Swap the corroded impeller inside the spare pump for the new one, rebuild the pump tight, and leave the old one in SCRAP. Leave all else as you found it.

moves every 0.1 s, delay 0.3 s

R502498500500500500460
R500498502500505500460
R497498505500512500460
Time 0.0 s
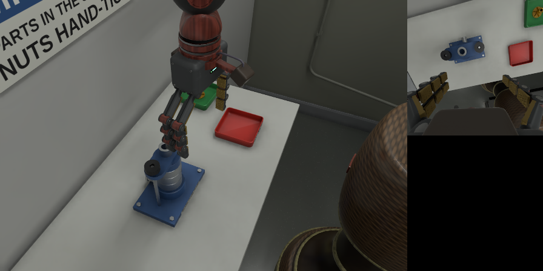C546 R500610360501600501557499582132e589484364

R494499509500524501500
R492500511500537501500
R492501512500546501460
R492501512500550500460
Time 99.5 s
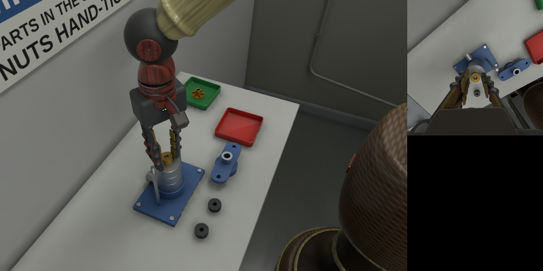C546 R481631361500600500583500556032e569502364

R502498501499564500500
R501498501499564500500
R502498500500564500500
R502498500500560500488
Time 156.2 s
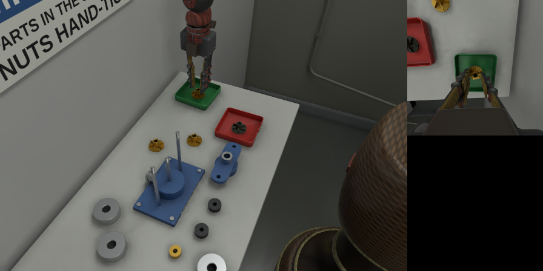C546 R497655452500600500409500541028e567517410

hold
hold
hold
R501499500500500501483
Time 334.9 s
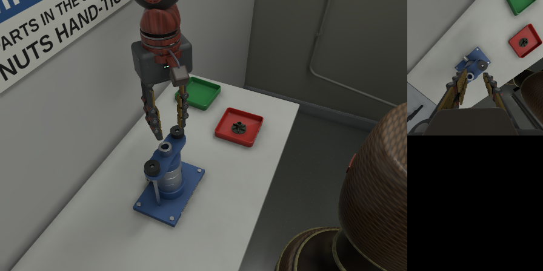C546 R484612369500600499585501553043e578493367

R502514500
R502504500
hold
hold
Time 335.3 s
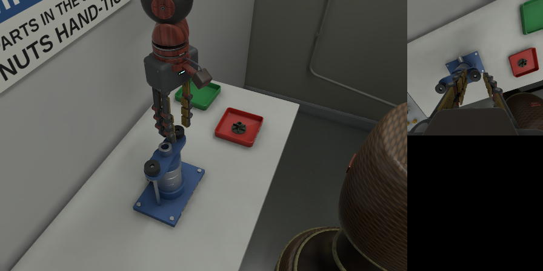C546 R486622374500600500569500573043e576496369

hold
hold
R501498500500500500479
hold
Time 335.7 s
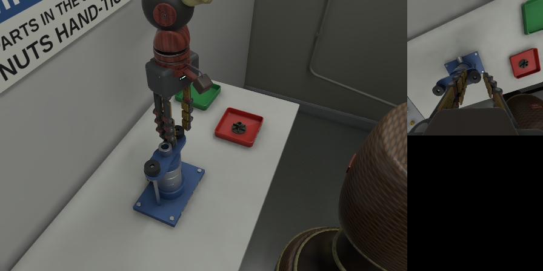C546 R487623374500600500568500573043e575496369

hold
hold
hold
hold
hold
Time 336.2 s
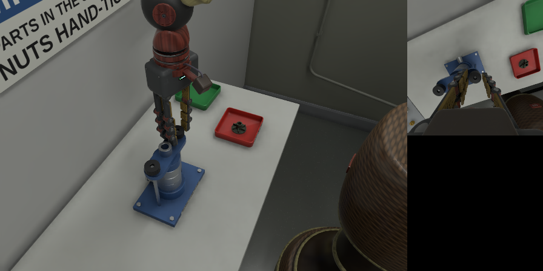C546 R486623374500600500568500573034e575496369

hold
R501498500500505500500
R501498500500514500500
R501498500500522500500
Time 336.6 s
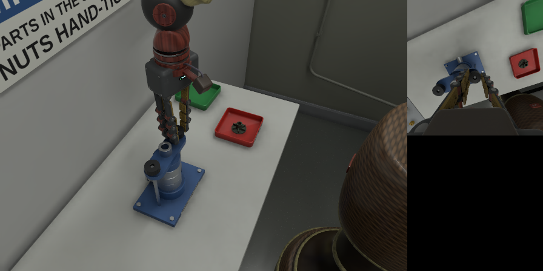C546 R487623374500600500568500573030e575496369

R501498500500525500500
R501498500500525500500
R501498500500525500500
R501498500499522500500
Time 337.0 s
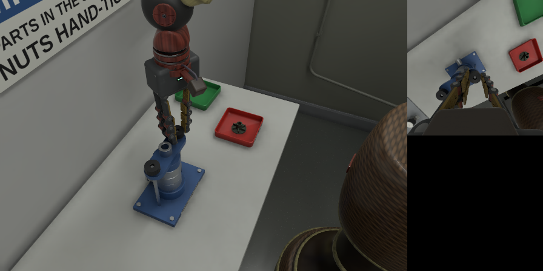C546 R487623374500600500581500558029e575496369

R501498500499516500500
R501498501500511501500
R501498501500509501500
R501498501500509501500
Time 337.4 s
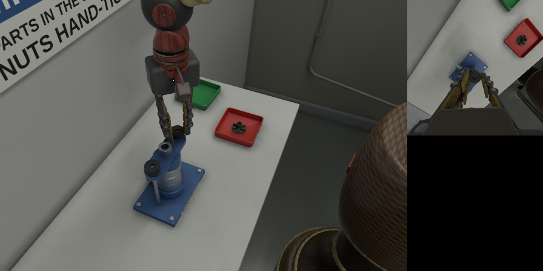C546 R487623374501600500595500532030e575496369

R501498501500510500500
R501498501500508500500
hold
hold
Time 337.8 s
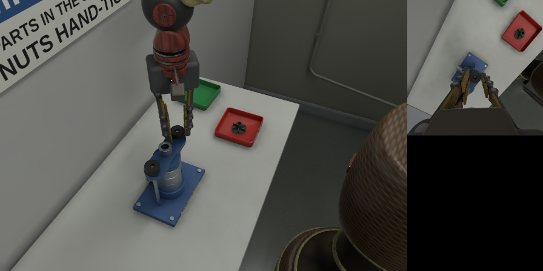C546 R487623373500600500598500521030e575496369

R501498501500501501515
R501498501500501501513
hold
hold
hold
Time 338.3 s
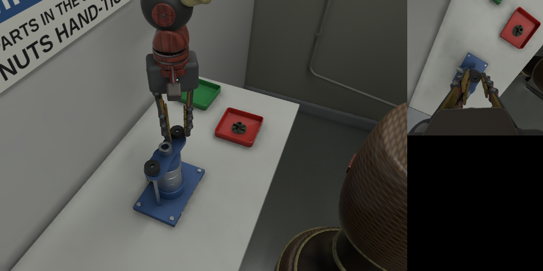C546 R487623373500600500599500516030e575496369

hold
hold
hold
R502493501
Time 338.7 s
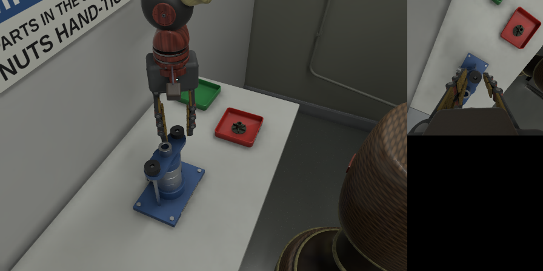C546 R486623374500600500599500515043e575496369

R502487501500500500540
R502474500500500500540
R504464499500500500540
R512456495500500500540
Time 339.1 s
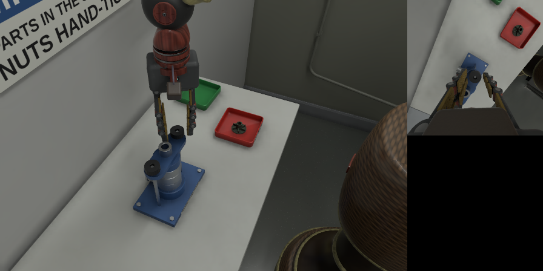C546 R486622374500600500599500515043e576496369

R522455491500500500540
R533462486500500500540
R539472484500500499540
R537483485500500499540
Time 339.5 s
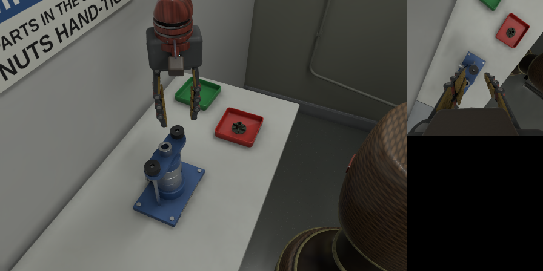C546 R489608373499600500599501515054e582490369

R529488488500500499540
R520492491500500499540
R513495495499500499539
R507497498
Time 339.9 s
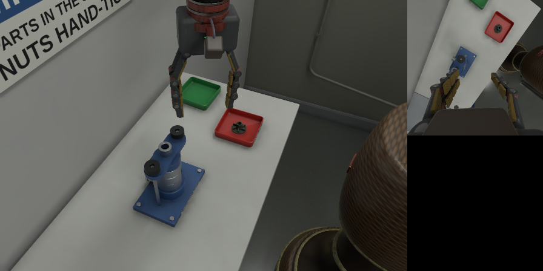C546 R501598367499600500599501515084e597482366

hold
hold
R502498500
hold
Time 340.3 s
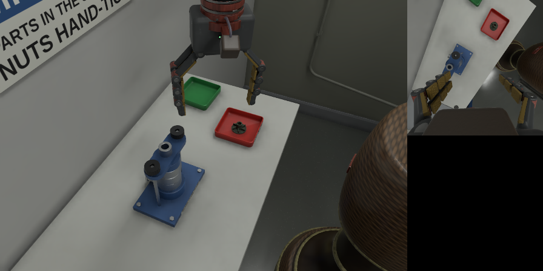C546 R507597365500600500599500515123e602480366

hold
hold
hold
hold
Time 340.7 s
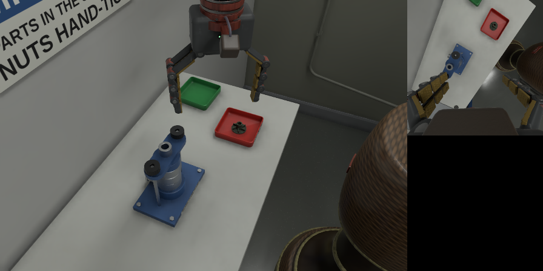C546 R507597364500600500599500515132e602480366

hold
hold
hold
hold
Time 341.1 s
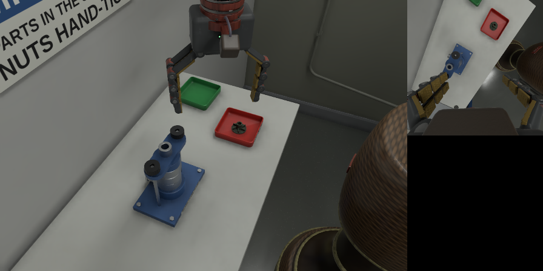C546 R507597365500600500599500515132e602480366

done
